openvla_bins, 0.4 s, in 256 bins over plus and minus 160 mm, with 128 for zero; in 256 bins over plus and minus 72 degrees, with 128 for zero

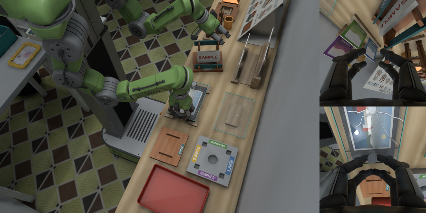R 93 33 1056, 8 54 84, 90 33 -30, 18, tips 19 -17 146, 18 16 146, -18 5 141, -18 -5 141. L 271 -308 1065, 66 31 69, -42 -60 68, 32, tips 18 24 147, 18 -24 147, -18 -24 147, -18 24 147. Base. Camera 986, -11 -50 -86

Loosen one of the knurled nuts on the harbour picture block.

140 126 127 118 83 50 6 128 127 130 128 130 131 128 130 130 128 126 130 128 128 128 128 128 128 64 128 128 128 128 128 128 128 128 128 128 128 128 128 128 128
